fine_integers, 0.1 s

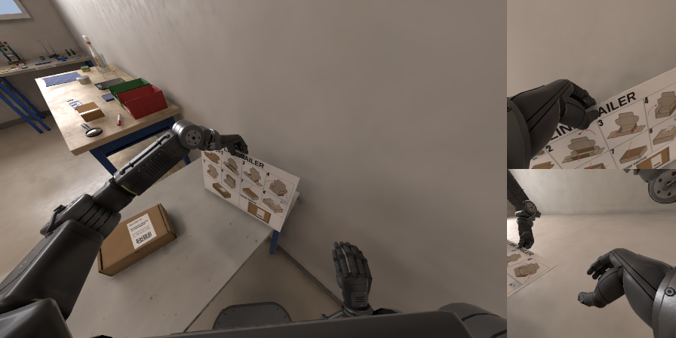R 259 -236 228, 100 -2 -8, 8 11 99, 35, tips 12 16 104, 17 63 106, 3 63 105, -11 64 103, -23 66 92. L 568 1 294, -12 -43 -89, -78 60 -18, 0, tips 15 -39 101, 19 -49 105, 3 -47 104, -10 -45 102, -22 -48 92. Base. Camera 132 -6 701, 67 -5 -74, -7 -100 0
25884,-23567,22751,11932,13016,10743,3458,1247,1574,10440,1736,6310,10586,298,6274,10538,-1060,6360,10258,-2347,6551,9200,56827,76,29380,11871,-25294,5013,0,1450,-3892,10122,1894,-4851,10458,349,-4718,10373,-1050,-4543,10230,-2201,-4791,9181,0,0,0

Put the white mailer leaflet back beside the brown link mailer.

25860,-23572,22744,11942,13008,10737,3484,1248,1551,10441,1734,6317,10584,300,6279,10535,-1057,6370,10256,-2360,6564,9200,54938,1514,31631,11639,-25348,5410,0,1228,-5942,8910,1605,-2901,9469,349,-4053,10007,-1050,-4243,10030,-2301,-4691,9081,-4,1,-2
